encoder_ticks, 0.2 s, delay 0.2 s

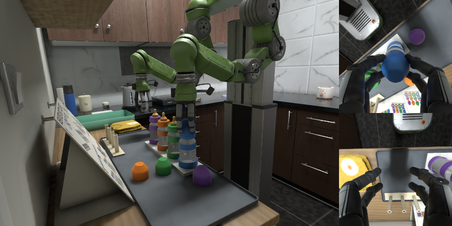R joints 2 -21 58 82 105 165 13, 436 -211 154, 1 0 -100, 1 100 0, 56, tips 19 -36 147, 18 36 147, -18 36 147, -18 -37 147. L joints 4 -28 77 63 57 -145 -76, 450 221 156, 1 0 -100, 64 77 1, 35, tips 20 25 146, 18 -26 146, -18 -25 145, -18 26 145. Torso joints 834. Base. Camera 804 759 354, -46 -86 -22, -87 48 -5
2071,1809,2706,2979,3244,3924,2200,56,19,-36,147,18,36,147,-18,36,147,-18,-37,147,2091,1734,2919,2762,2702,401,1182,35,20,25,146,18,-26,146,-18,-25,145,-18,26,145,834,0,0,2048

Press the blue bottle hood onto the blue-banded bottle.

2072,1805,2712,2978,3242,3926,2198,56,19,-36,147,18,36,147,-18,36,147,-18,-37,147,2092,1721,2938,2758,2714,388,1192,38,20,27,146,18,-28,146,-18,-26,145,-18,27,146,834,0,0,2048
